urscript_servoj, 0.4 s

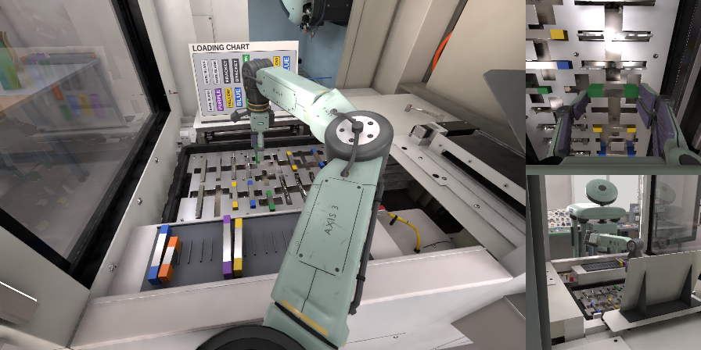R joints 42 111 -97 67 -68 92 -66, 841 -81 129, 0 0 -100, 100 0 0, 76. Torso joints 616. Base. Head -8 41. Camera 240 -11 542, 75 -10 -66, -14 -99 0
servoj([0.7328, 1.9414, -1.6926, 1.1738, -1.1827, 1.6052, -1.1480])
rq_move(93)
set_torso([0.616])
set_base([0.000, 0.000, 0.0000])
set_head([-0.1365, 0.7181])

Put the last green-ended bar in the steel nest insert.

servoj([0.6373, 1.8799, -1.7343, 0.9700, -1.2245, 1.6145, -1.2584])
rq_move(113)
set_base([0.000, 0.000, -0.0004])
